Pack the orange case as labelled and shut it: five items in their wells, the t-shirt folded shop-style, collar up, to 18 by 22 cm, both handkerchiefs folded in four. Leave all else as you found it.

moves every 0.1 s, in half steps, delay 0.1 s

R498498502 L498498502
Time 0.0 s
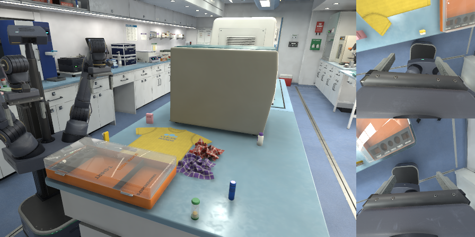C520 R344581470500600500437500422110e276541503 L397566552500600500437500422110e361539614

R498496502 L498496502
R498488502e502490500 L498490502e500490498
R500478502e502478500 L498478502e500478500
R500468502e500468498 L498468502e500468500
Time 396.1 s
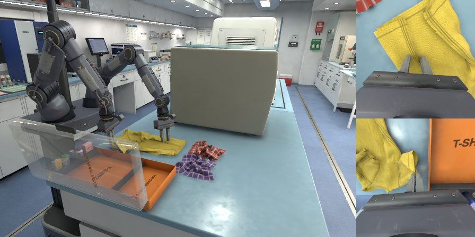C520 R418622508504599510463510408002e382494489 L484637541510598485423498436027e436517575

L498500502502470504500e484506471
L498502500502470504500
L500502500502474502500
L498502502502478502500
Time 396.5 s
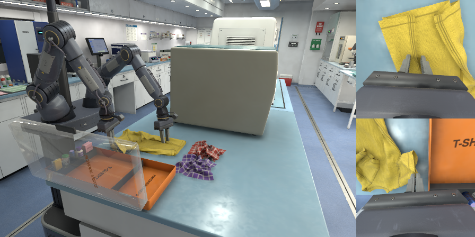C520 R418622508504599510463510408002e381494489 L484637541511599488440497420027e433518569

L498502502500482502500
L498502502500488500500
L500500502500494500500
hold
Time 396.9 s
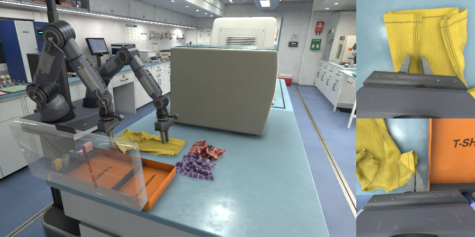C520 R418622508504599510463510408002e381494489 L484638541511599490450497414027e432519567

hold
hold
L498500500500500500494
L498500500502500500490
L498500500
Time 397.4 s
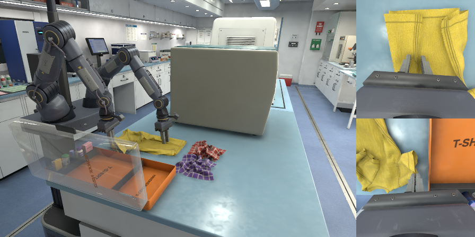C520 R418622508504599510463510408002e381494489 L484638541511599490450497413027e432519567

hold
hold
L498498500498502500497
hold
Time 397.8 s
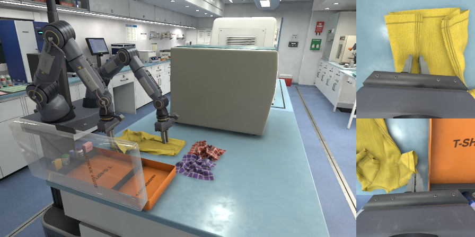C520 R418622508504599510463510408002e381494489 L484638540511599490449497414014e432519567

L498498502500500498500
hold
L498500502500500500496
hold
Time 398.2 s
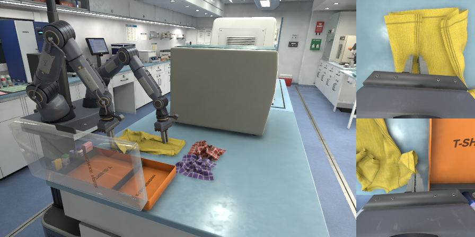C520 R418622508504599510463510408002e381494489 L484638541511599490449497414010e432519567

hold
hold
L498498500500500500496
hold
L500498502500500500504
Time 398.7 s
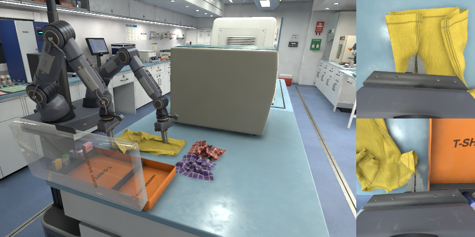C520 R418622508504599510463510408002e381494489 L484638541511599490449497414003e432519567

hold
L498500502500500500495
L498500500
hold
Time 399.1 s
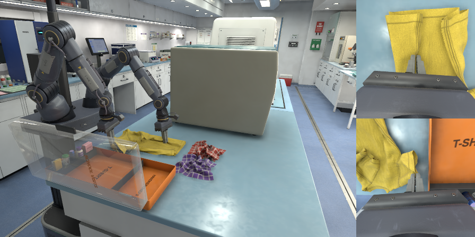C520 R418622508504599510463510408002e381494489 L484638541511599490449497414004e432519567

hold
hold
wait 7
L498494500
L498488498
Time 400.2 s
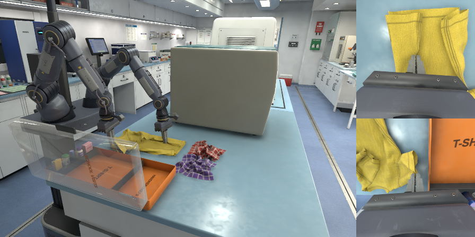C520 R418622508504599510463510408002e381494489 L484638541511599490449497414002e432519567

L496486496
L495486492498498500500
L493490488
L491498485
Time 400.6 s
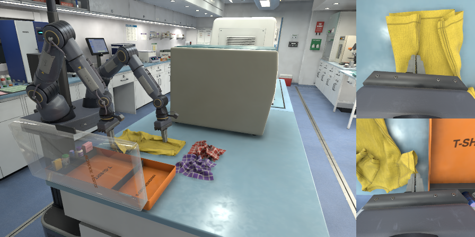C520 R418622508504599510463510408002e381494489 L483635538511599490450496413002e430517566

L491502485
L493504488
L495504492
L494502496
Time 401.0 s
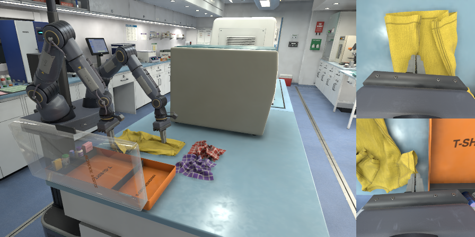C520 R418622508504599510463510408002e381494489 L482636536511599490450497413002e430519564

L496500498
hold
hold
L500498502500500500516
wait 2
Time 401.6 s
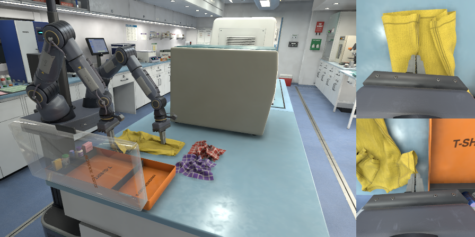C520 R418622508504599510463510408002e381494489 L482637535511599490450497413002e429519564

hold
hold
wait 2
L498496500
hold
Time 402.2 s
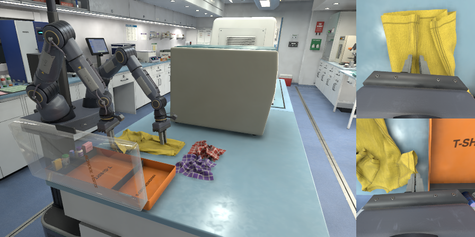C520 R418622508504599510463510408002e381494489 L482637535511599490450496413018e429519564

hold
hold
L498476504
L498454504500502500504
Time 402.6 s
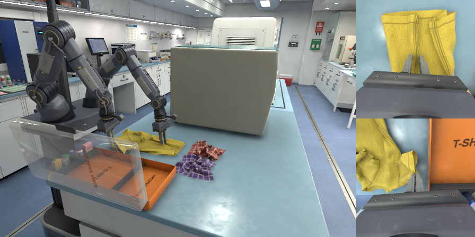C520 R418622508504599510463510408002e381494489 L482635535511599490450496413018e429517564

L497444508498510498500
L497448516496520498508
L494458526496528498500
L492466538496530498503
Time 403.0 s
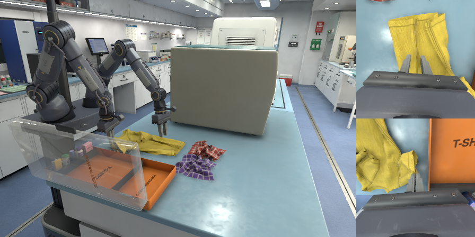C520 R418622508504599510463510408002e381494489 L481624538511598486439495421026e428508572

L491472550494532498500
L488474557494532498504
L486478565496532498500
L483480569496532498503
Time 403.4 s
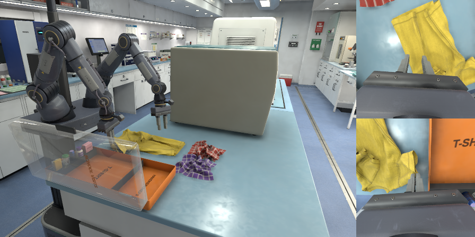C520 R418622508504599510463510408002e381494489 L479619550509598480422494438033e430501587

L481484571494532498500
L481486571494532498503
L482488567496532498500
L478490563496532498500
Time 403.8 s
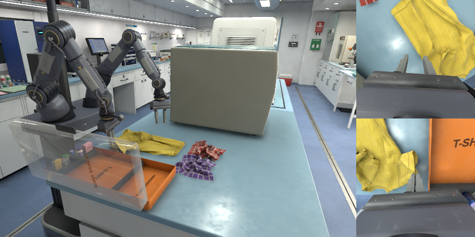C520 R418622508504599510463510408002e381494489 L475616565505597475409494459039e431497605

L476492557494532498500
L477492553494532498500
L477492553494532498500
L475492552496532498500
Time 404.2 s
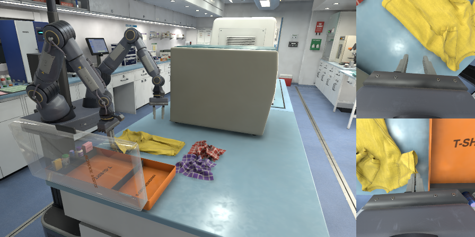C520 R418622508504599510463510408002e381495489 L471614577500595470402495482039e430496620

L471494550496530498500
L469494548494530498500e487496541
L469494550494532498500e485498539
L469496550496532498500
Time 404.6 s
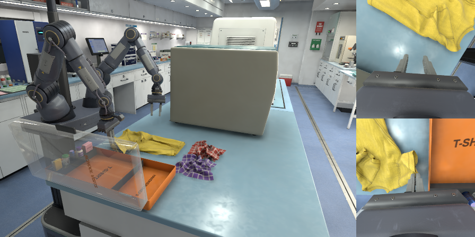C520 R418622508504599510463510408002e381495489 L464613588495594467400497506039e426495630

L467496548496530498500
L465496548496530498500
L467496544496528498500
L472498536496524498500
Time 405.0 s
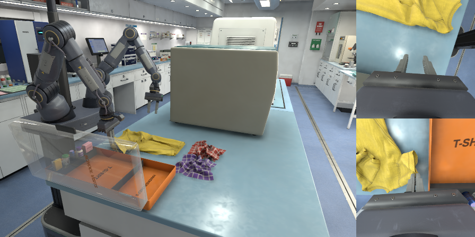C520 R418622508504599510463510408002e381495489 L457612599489593466405499530039e422494638

L478500527496518500500
L485498519498514500500
L491498509
hold
